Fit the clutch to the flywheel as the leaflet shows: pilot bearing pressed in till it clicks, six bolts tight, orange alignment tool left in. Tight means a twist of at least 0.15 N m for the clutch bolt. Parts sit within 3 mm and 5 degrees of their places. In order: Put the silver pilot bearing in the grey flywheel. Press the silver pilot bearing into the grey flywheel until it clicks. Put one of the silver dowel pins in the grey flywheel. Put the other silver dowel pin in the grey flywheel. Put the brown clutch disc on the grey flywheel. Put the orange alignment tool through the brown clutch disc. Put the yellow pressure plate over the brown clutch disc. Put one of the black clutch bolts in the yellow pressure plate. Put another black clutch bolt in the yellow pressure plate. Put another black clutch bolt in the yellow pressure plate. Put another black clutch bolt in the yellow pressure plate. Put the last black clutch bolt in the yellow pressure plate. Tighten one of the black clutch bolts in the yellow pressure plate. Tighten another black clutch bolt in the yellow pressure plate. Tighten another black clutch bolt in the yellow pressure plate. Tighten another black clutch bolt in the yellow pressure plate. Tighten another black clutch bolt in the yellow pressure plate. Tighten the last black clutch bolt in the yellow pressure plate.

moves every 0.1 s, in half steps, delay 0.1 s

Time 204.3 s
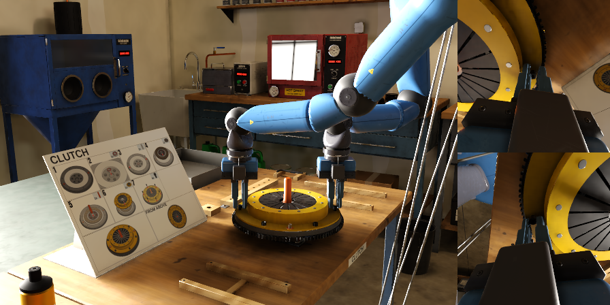C513 R570617567500600500400500506011e636553612 L506616567500600500400500506011e570536524

hold
R500500500500508500500 L500500500500508500500
R504500499500550500500 L496500501500550500500
R506500497500594500500 L494500503500594500500
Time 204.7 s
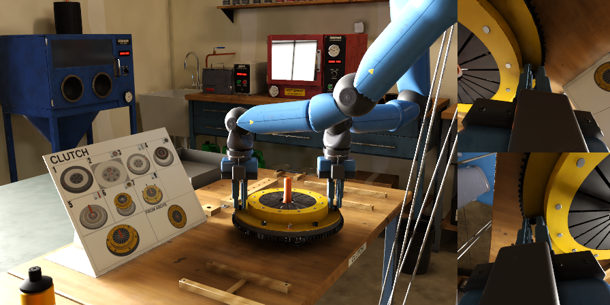C513 R570617567500600500400500509010e636553612 L506616567500600500400500509011e570536524

R505500495500614500500 L492500503500614500500
R505500495500618500500 L493500505500618500500
R503500493500618500500 L495500507500618500500
R503500493500618500500 L495500509500618500500
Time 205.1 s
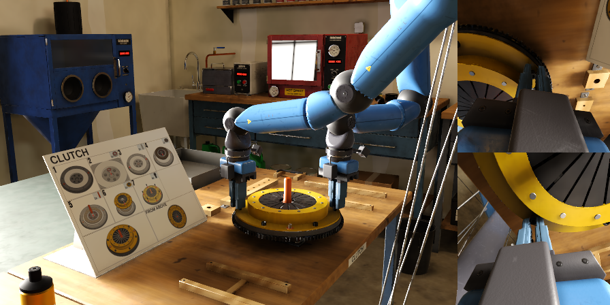C513 R572617566500600500445500584010e637553613 L505616568500600500445500584011e568534525

R501500492500618500500 L497500509500618500500
R499500492500618500500 L499500508500618500500
R497500492500618500500 L501500508500618500500
R495500493500618500500 L503500508500618500500
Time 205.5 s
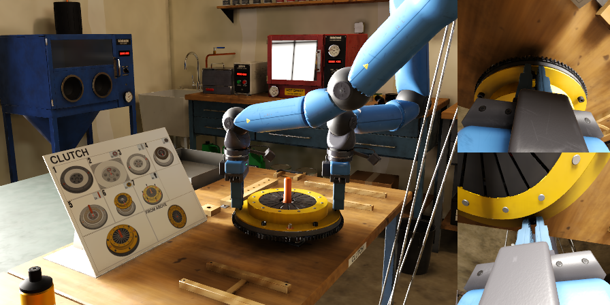C513 R572617564500600500531500595010e636553613 L505617570500600500531500595011e567533526

R493500495500618500500 L505500507500618500500
R493500497500618500500 L505500507500618500500
R492500499500618500500 L507500505500618500500
R492500499500610500510 L507500503500610500510
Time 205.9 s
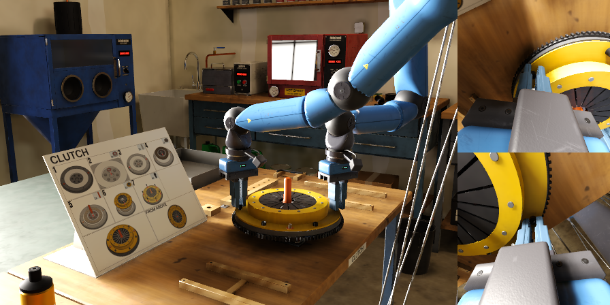C513 R571617563501600500594500535010e634553612 L506617571500600500594500535011e568533527

R494500501500568502507 L505500503500568500507
R498500502500516502500 L500500502500516500500
R502500502500454500500 L496500503500454500500
R507500503500406500500 L494500501500406500500
